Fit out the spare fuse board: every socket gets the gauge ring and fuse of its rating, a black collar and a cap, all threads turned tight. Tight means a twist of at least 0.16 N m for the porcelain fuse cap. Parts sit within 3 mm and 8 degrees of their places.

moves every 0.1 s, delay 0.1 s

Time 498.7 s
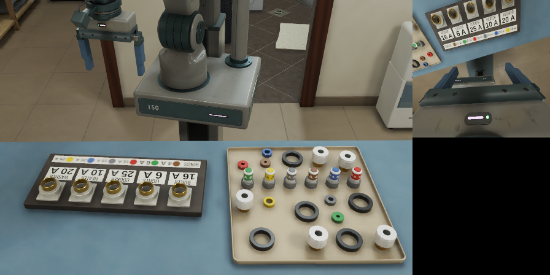C540 R450617446501600501403501523110e482533524

hold
B496500494
B487500480
B474501461
R499499502 B463502444
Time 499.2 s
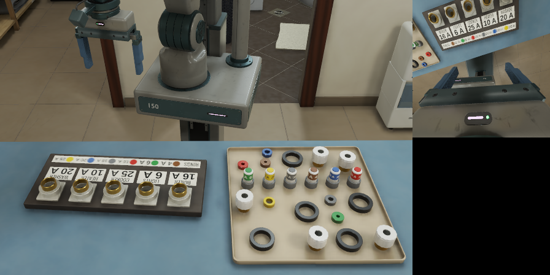C540 R448617449501600501403500526110e482533526

B456503436
B456503436
B461502444
B471501459
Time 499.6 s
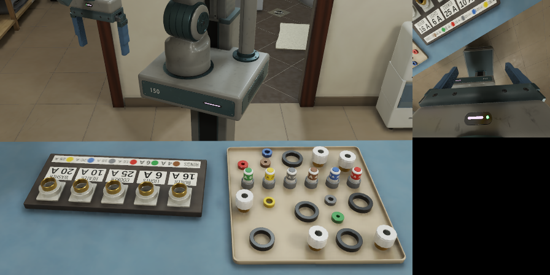C540 R438617474501600501409501542110e485533542

B483500478
B495500496
R500501498 B500500511
B501500524
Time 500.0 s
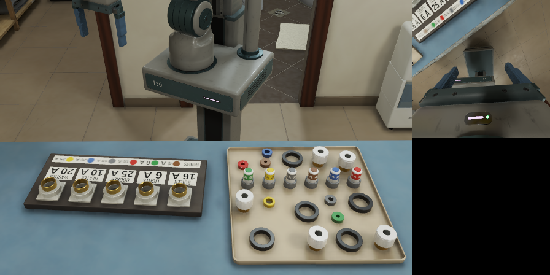C540 R436617483501600500412501547110e488533550

R501500500 B500500535
B500500546
R501500499 B500500554
B500500563
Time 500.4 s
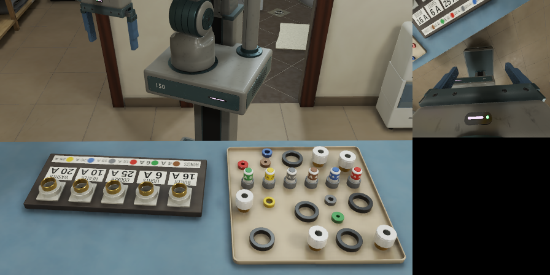C540 R445617477501600501408501538110e489533549

B500500570
B500500577
B500500581
B500500584
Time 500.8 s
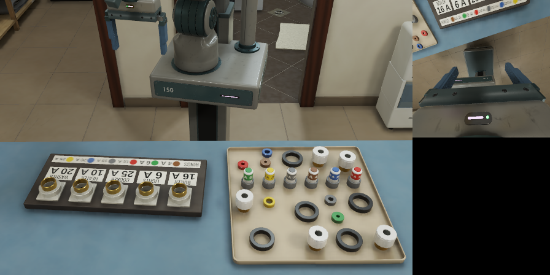C540 R463617469501600501402501519110e491533548

B500500586
B500500586
B500500585
B500500581
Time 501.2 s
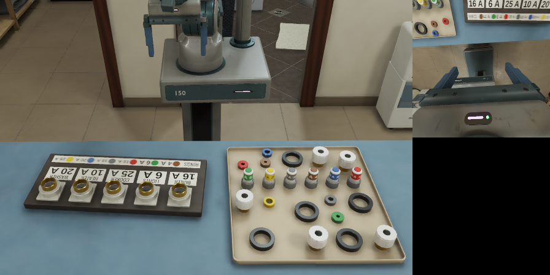C540 R486617464500600501400500495110e495533548

B500500576
B500500569
B500500561
B500500553
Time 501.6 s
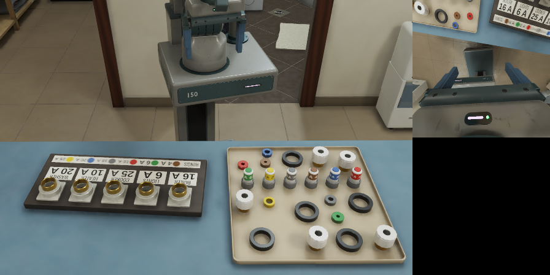C540 R507617464500600501403500474110e498533548

B500500543
B500500532
R499500500 B500500520
hold
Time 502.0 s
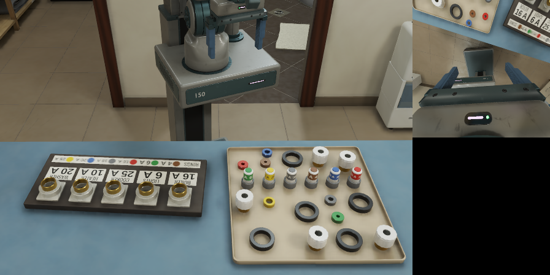C540 R518617466500600501407500463110e500533549

B504500494
B512500477
R499500499 B522499458
B530498442
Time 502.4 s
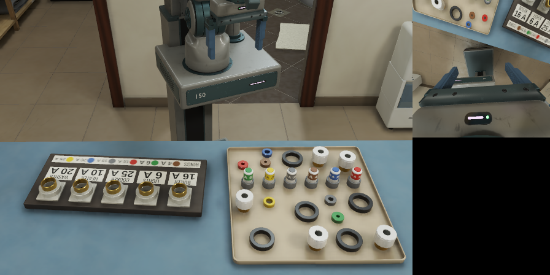C540 R517617463500600501406500466110e500533547

B535498431
B538497428
B538497429
B535498435
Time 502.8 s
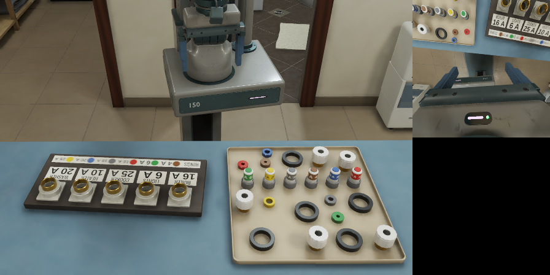C540 R501617447500600501401500485110e501533534

R499500500 B529498447
B522499461
B512499477
R501500501
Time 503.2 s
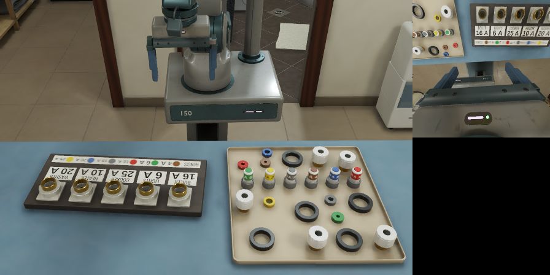C540 R487617437501600501400501499110e500533521

R502499501
hold
R500500499
hold
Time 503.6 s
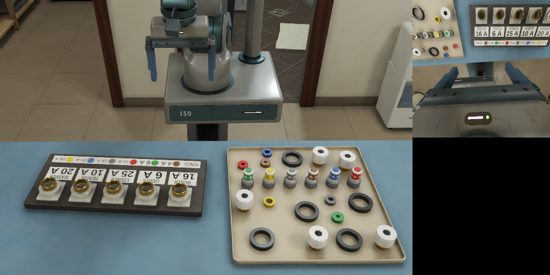C540 R488617436501600501400501499110e500533520

hold
R509504501500500500460 B500500500
R519509503500500500460
R533515505500499500460
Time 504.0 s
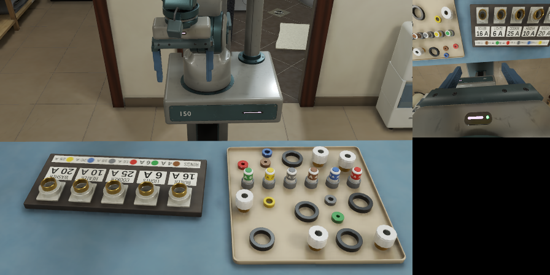C540 R490618437501600501400501499078e500533520

R543519507500499500469
R550524508
R551527508499499500500
R550530508
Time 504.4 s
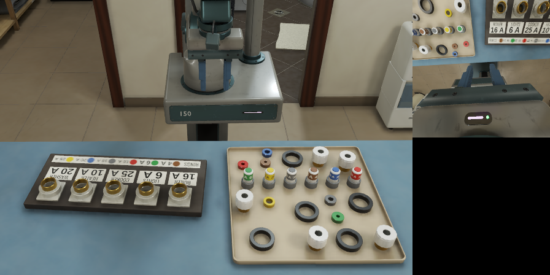C540 R507627440500600501400500498039e501533521

R549532508
R547534507500499499500
R544537507
R537538506
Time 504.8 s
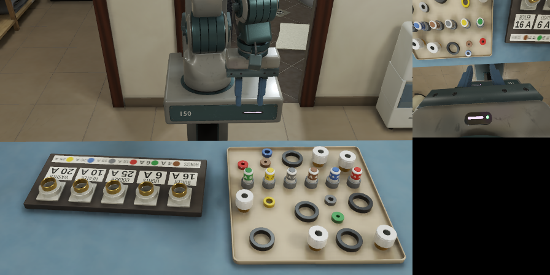C540 R527640443500600500400500497039e503533515

R529537504500499500500
R517529502
R507520501
R501510501499500499500
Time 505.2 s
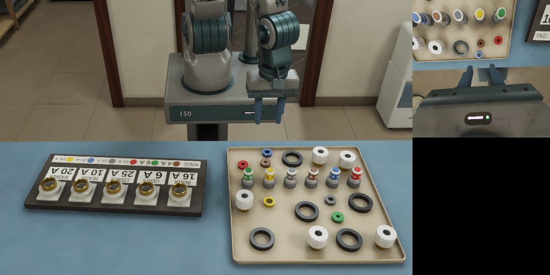C540 R537654445499600501400499496039e506535503

hold
hold
hold
R502506498500501500500
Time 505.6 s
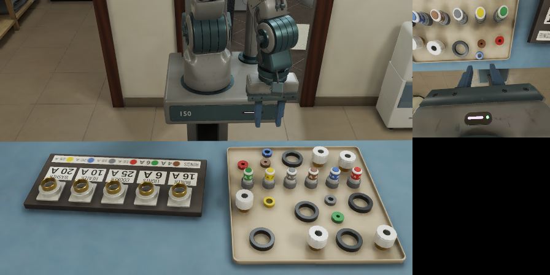C540 R537655445500600500400500496039e506535501

R505515496500502500500
R505529496500502500500
R502539498500502500500
R500540500
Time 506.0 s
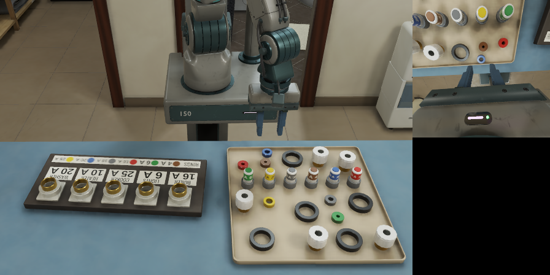C540 R539663444500600500400500499039e508537495

R500534500
R500524500
R500516500
R500508500
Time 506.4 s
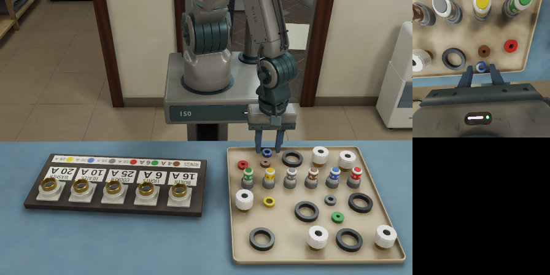C540 R539676444500600500400500499039e512541482

hold
hold
R500500500500500500461
hold
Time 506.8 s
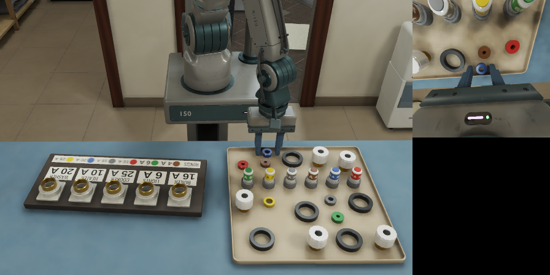C540 R539678444500600500400500499038e513542480

hold
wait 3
R500491500
R499480500
R497465499
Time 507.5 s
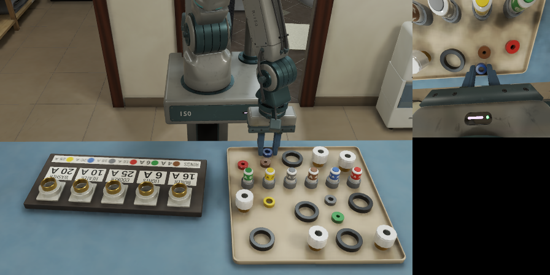C540 R539677444500600500400500499025e513542481

R493456498500499500500
R485451496500497500500
R475454495501496500500
R463464491501496500500
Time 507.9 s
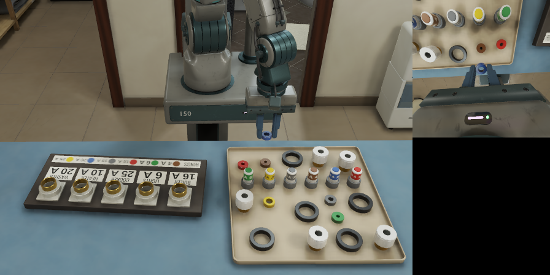C540 R536660443500600499400500498025e507536496

R455475488500496500500
R448487486500496501500
R445494486500496501500
R444499485500497501500
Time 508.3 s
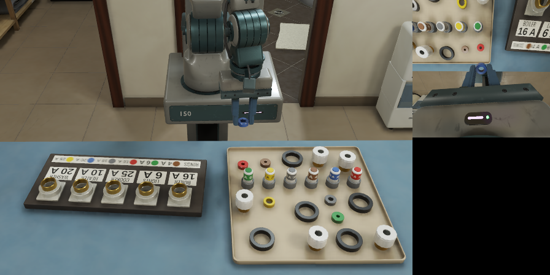C540 R519649439501600500400501492025e502534506

R445500486500497501500
R445500486500496501500
R445500486500496501500
R445500486500496501500
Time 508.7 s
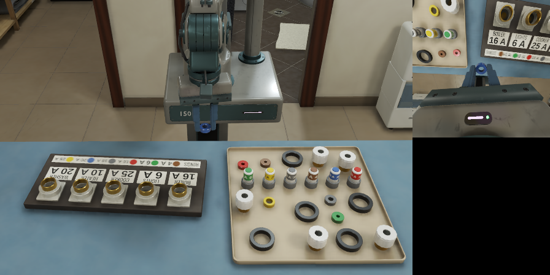C540 R496648432500600500401500486025e499535502

R445500486500496501500
R445500486500496500500
R445500486500496500500
R445499485500496501500
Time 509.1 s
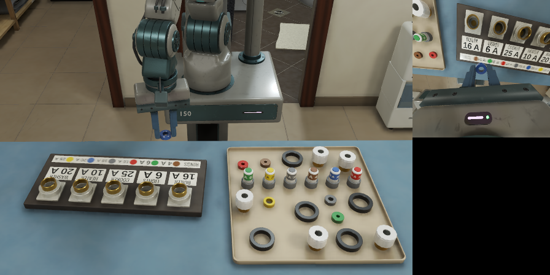C540 R474649427500600500402500481025e493537495

R445499485500497501500
R446500486500497501500
R445500486500496500500
R445500486500496500500
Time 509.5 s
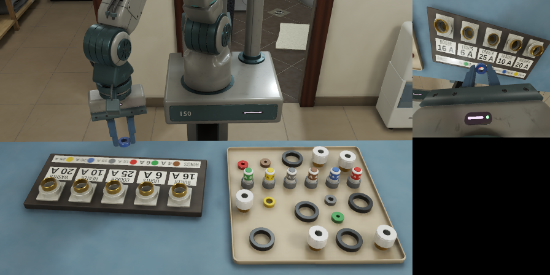C540 R452648420500600500403500476025e485540486

R445500485500496501500
R446500486500496501500
R446500486500496501500
R449501487499496500500
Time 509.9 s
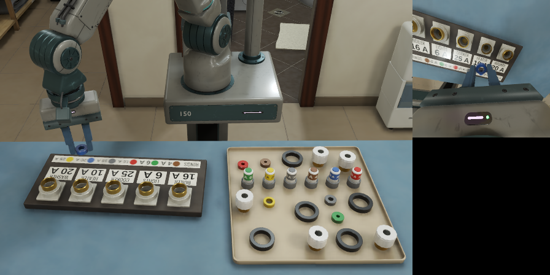C540 R430648414500600501405500470025e474547477

R455502488499497500500
R469506492500497501500
R483511495500498501500
R494514498
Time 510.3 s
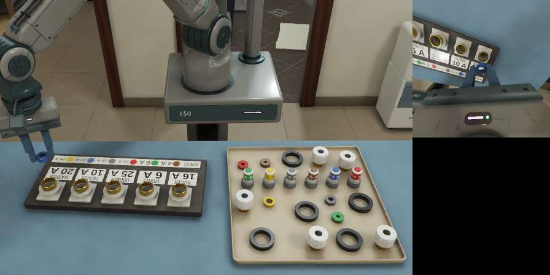C540 R412650409500600500406501465025e464555471

R498512500
R501508500
hold
hold
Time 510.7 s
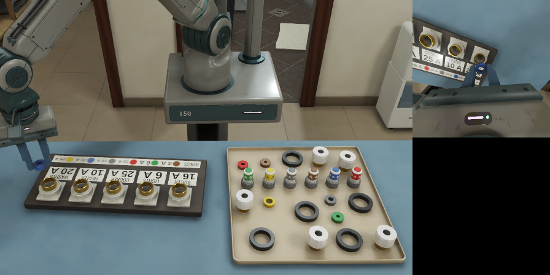C540 R410655409500600500406500465025e462557470

hold
R502500500
R504502500
R503511500
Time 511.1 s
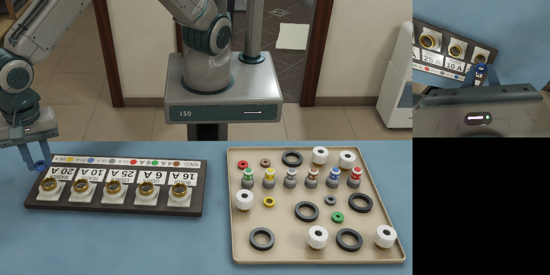C540 R410655409500600500406500465025e462557469

R501521500
R500524500
R500520500
R500514500
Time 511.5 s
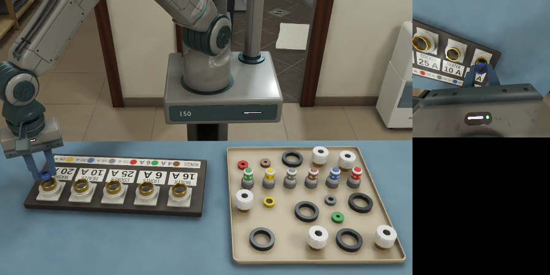C540 R411661409500600500406500465025e461559468

R500510500
R500506500
R500504500
R500502500
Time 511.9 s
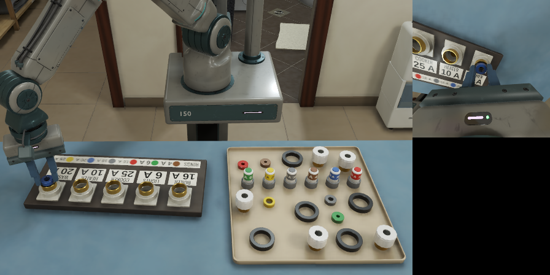C540 R411666409500600500406500465025e460560466

hold
hold
R500500500500499500510
R500500500
hold
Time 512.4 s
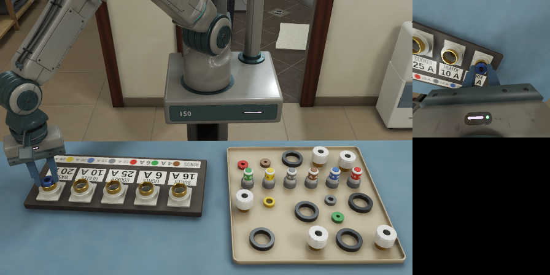C540 R411666409500600500407500464027e460561466

hold
R501498500
R502490500
R506481500500499500500
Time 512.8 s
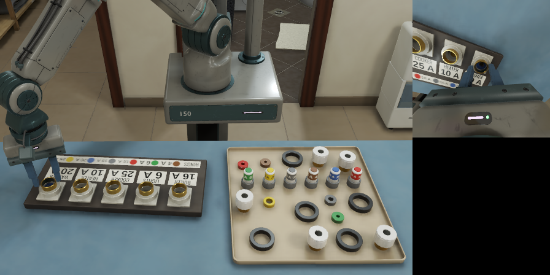C540 R411666409500600500407500464035e460560466

R520475501500498500500
R536474502500497500500
R550480502500496500500
R556489502500496500500
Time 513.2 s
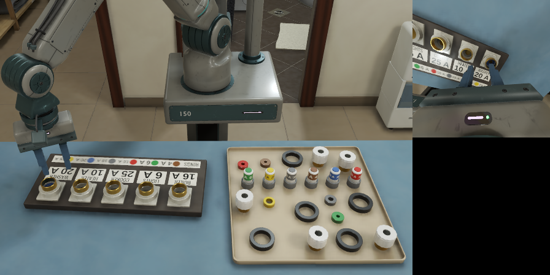C540 R421656409500600500408500461035e466554470

R559497502500497499500
R559499502500497499500
R559500502500497500500
R560500502500496500500
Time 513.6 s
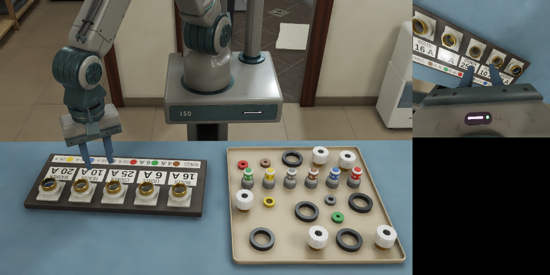C540 R445655410500600500410500457035e477547476

R560500502500496500500
R559500503501497499500
R559500502501497499500
R559500502500497499500
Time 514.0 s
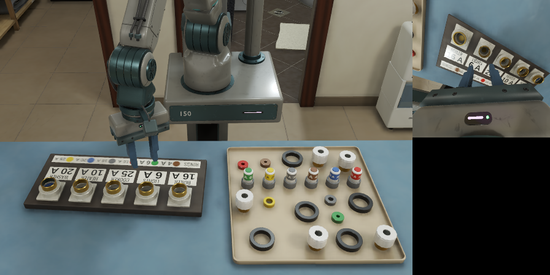C540 R469655412500600500412500453035e487543480

R559500502500496500500
R559500502500496500500
R559500502500496500500
R559500502500497499500
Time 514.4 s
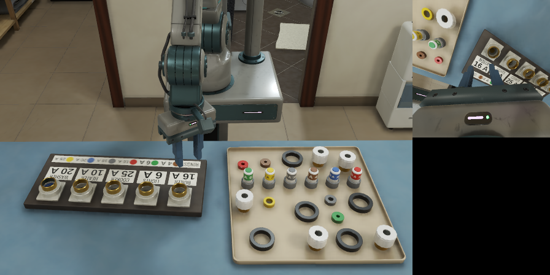C540 R493655413500600500415500448035e495541482

R559500503500497499500
R560500502500497499500
R559500502500496500500
R559500502500496500500
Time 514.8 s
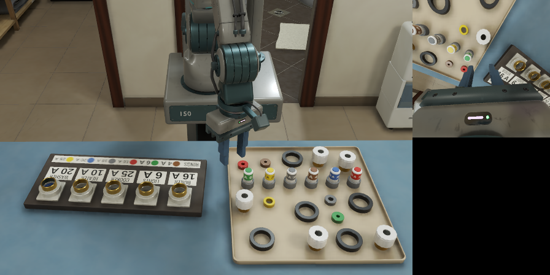C540 R517654414500600500417500444035e502541482

R559500502500497500500
R560500502500497499500
R559500502500497499500
R559500502500496499500
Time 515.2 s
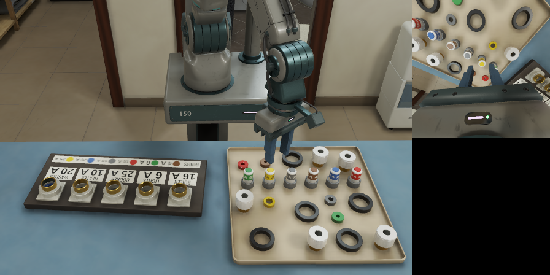C540 R541655415500600500420500440035e510542479

R559502502500496500500
R558505502500497500500
R551511502500498499500
R541516502500498499500
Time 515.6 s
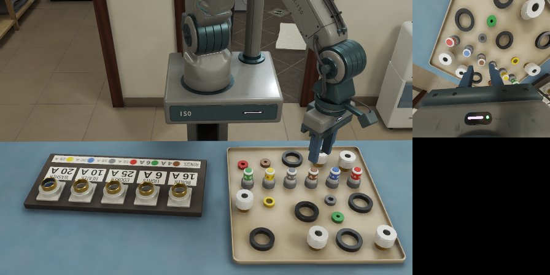C540 R565656416499600501423500437035e519546475

R523519501
R509517500
R500510500
hold
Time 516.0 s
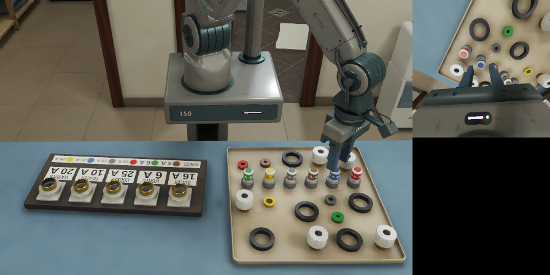C540 R574663417500600501423500436035e526551470

hold
hold
R500508500
R501517501
R501521501
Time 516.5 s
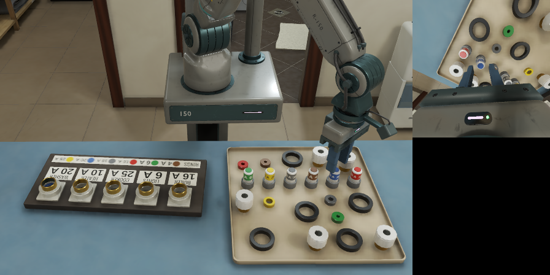C540 R573664417500600500423500436035e526552469

R500516501499500500500
R499508500
R500503500
hold
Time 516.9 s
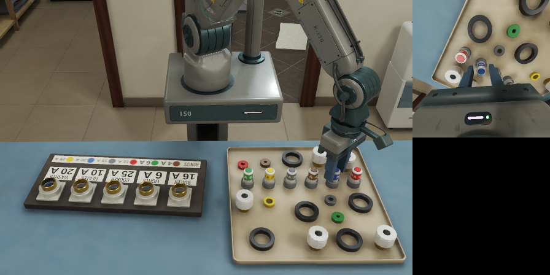C540 R574671417500600500423500436035e528554467

R500500500500500500465
hold
hold
hold
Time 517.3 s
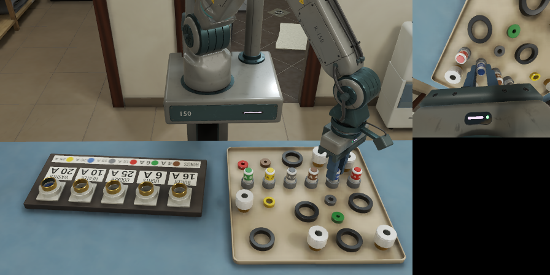C540 R574671417500600500423500436021e528554467

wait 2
R500491500
R499479500
R497463500500499500500
R493453500500498500500
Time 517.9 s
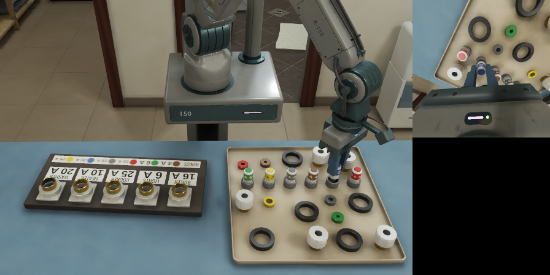C540 R573666417500600500423500436021e527552468

R484449500500498500500
R472452499500497500500
R459463499501497500500
R450476498501497501500
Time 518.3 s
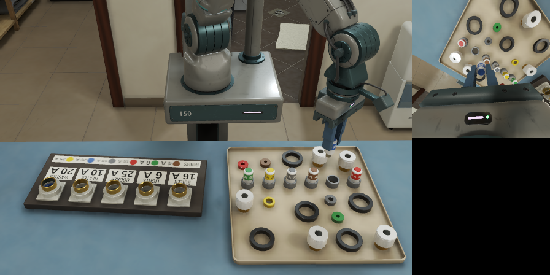C540 R566646417501600499426500433021e519545477

R444488498500497501500
R442495498500497501500
R441499498500497500500
R441500497501497500500
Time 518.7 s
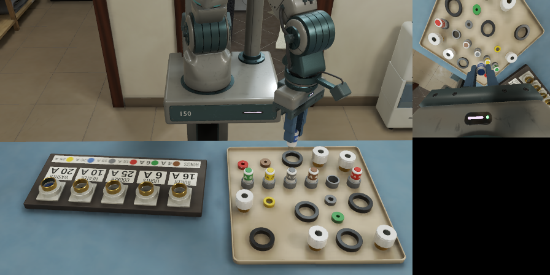C540 R543641416500600500429500430021e510540485

R441500497500496501500
R441500498500497501500
R441500498500497500500
R441500498500497500500
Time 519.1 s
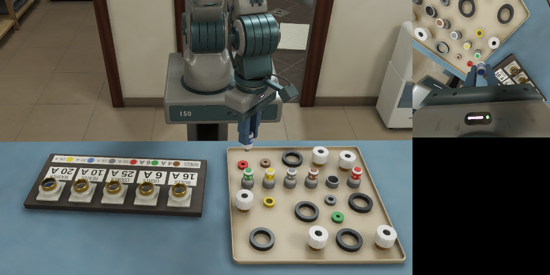C540 R519641414500600500432500426021e503538489

R441500498500497501500
R441500498500497501500
R441500497500497501500
R441500497500497500500
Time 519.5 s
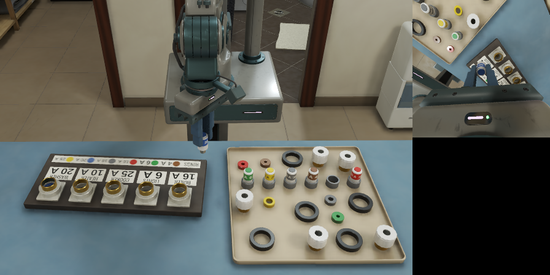C540 R495641413500600500436500423021e498538490

R442499498500497500500
R441499498500497501500
R441500498500496501500
R441500497500496501500
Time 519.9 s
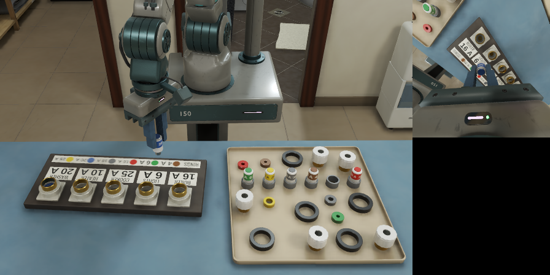C540 R471641412500600500439500421021e491539488

R442500498500497500500
R442500498500497500500
R441500498500497501500
R441500497500497501500
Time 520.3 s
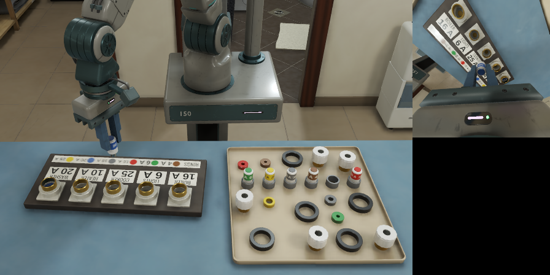C540 R447641411501600500443500417021e483542483

R442500498500497500500
R442501498500497500500
R444504498500497501500
R450508498500497501500
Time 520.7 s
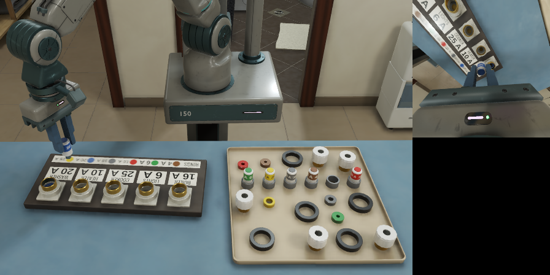C540 R423642409501600500447500415021e472548477

R466513498
R482517499500498500500
R494517499
R498514500
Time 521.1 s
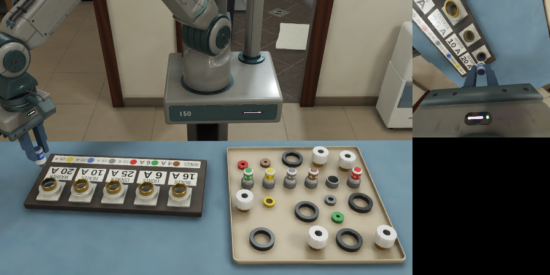C540 R411647409501600500450500413021e463554473

R500508500
hold
hold
hold
